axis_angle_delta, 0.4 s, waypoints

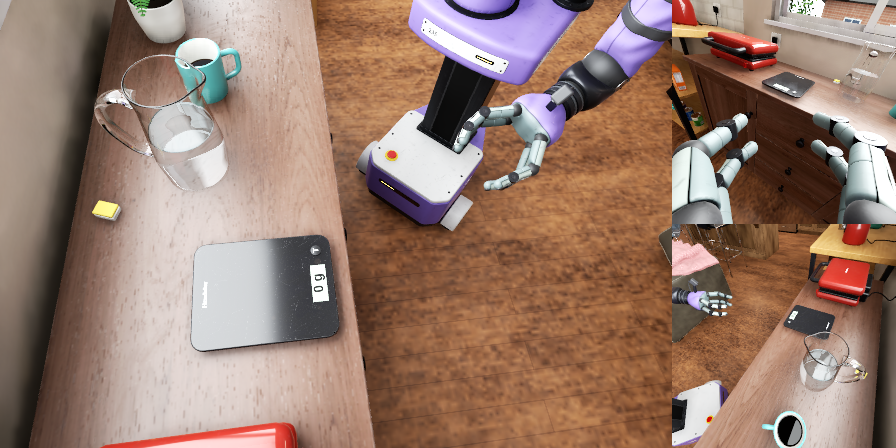R 432 206 882, 90 -31 -30, -26 -95 20, 73, tips 18 -48 147, 18 41 147, -18 41 147, -18 -41 147. Camera 887 241 1401, -38 -25 -89, -62 79 4

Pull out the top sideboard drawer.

position: 3.5 -3.6 -4.4; rotation: 0.47 0.26 -0.84 16.8; gripper: 4.9; thumb: 0.0 1.7 0.0; index: 0.0 -0.9 0.0; middle: 0.0 -0.9 0.0; ring: 0.0 0.9 0.0
